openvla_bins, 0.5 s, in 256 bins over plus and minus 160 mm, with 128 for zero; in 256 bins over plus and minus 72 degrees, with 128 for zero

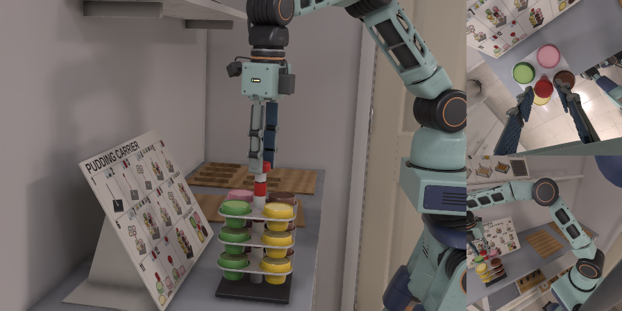R 56 8 1029, -4 98 20, 46 -16 87, 47. Base. Camera 474, 3 -98 -20

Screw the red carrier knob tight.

127 128 128 132 30 108 86 128 128 128
